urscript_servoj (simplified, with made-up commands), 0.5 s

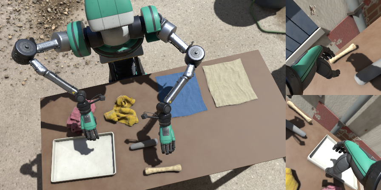R joints -26 134 20 126 49 -38 96, 517 -221 933, 14 0 -99, 99 0 14, 74, tips 15 3 125, 21 92 125, 4 91 125, -12 92 122, -28 94 108. L joints 88 40 -88 88 38 -50 60, 680 122 910, 27 -4 -96, -95 12 -28, 52, tips 15 -13 124, 21 -80 125, 4 -81 125, -12 -81 122, -27 -82 109. Torso joints 226. Base. Camera 940 42 2154, -42 2 -91, 21 98 -7
right: servoj([-0.4557, 2.3336, 0.3559, 2.1968, 0.8496, -0.6715, 1.6677])
right: rq_move(59)
right: set_thumb([0.015, 0.003, 0.125])
right: set_index([0.021, 0.092, 0.125])
right: set_middle([0.004, 0.091, 0.125])
right: set_ring([-0.012, 0.092, 0.122])
right: set_little([-0.028, 0.094, 0.108])
left: servoj([1.5356, 0.6895, -1.5340, 1.5428, 0.6631, -0.8716, 1.0518])
left: rq_move(117)
left: set_thumb([0.015, -0.013, 0.124])
left: set_index([0.021, -0.080, 0.125])
left: set_middle([0.004, -0.081, 0.125])
left: set_ring([-0.012, -0.081, 0.122])
left: set_little([-0.027, -0.082, 0.109])
set_torso([0.226])
set_base([0.000, 0.000, 0.0000])

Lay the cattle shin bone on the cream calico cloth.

right: servoj([-0.4571, 2.3331, 0.3560, 2.1964, 0.8486, -0.6706, 1.6682])
right: rq_move(58)
right: set_thumb([0.015, 0.002, 0.125])
left: servoj([1.5112, 0.3470, -1.5505, 0.9562, 0.7721, -0.6582, 0.8659])
left: rq_move(116)
set_base([0.000, 0.000, -0.0001])
